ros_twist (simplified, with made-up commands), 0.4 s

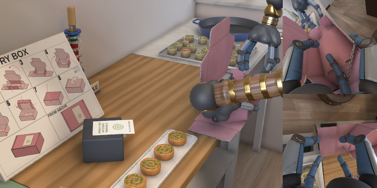R 508 -301 43, 12 30 -95, 69 66 29, 90, tips 0 -54 179, 54 0 179, 0 55 179, -55 0 179. L 514 4 31, 4 -89 -46, -100 -5 1, 150, tips 0 94 181, 59 0 179, 4 -76 179, 6 0 168. Base. Camera 158 1192 647, 45 -78 -43, -87 -50 -1

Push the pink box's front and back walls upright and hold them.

right_twist: {linear: {x: -0.004, y: 0.044, z: 0.001}, angular: {x: 0.00, y: 0.00, z: 0.00}}
right_gripper: {position: 0.090}
right_thumb: {thumb_x: 0.000, thumb_y: 0.000, thumb_z: 0.000}
right_index: {index_x: 0.000, index_y: 0.000, index_z: 0.000}
right_middle: {middle_x: 0.000, middle_y: 0.000, middle_z: 0.000}
right_ring: {ring_x: 0.000, ring_y: 0.000, ring_z: 0.000}
left_twist: {linear: {x: 0.000, y: 0.000, z: 0.000}, angular: {x: 0.00, y: 0.00, z: 0.00}}
left_gripper: {position: 0.135}
left_thumb: {thumb_x: 0.000, thumb_y: 0.000, thumb_z: 0.000}
left_index: {index_x: 0.000, index_y: 0.000, index_z: 0.000}
left_middle: {middle_x: 0.000, middle_y: 0.000, middle_z: 0.000}
left_ring: {ring_x: 0.000, ring_y: 0.000, ring_z: 0.000}
cmd_vel: {linear: {x: 0.000, y: 0.000}, angular: {z: 0.000}}
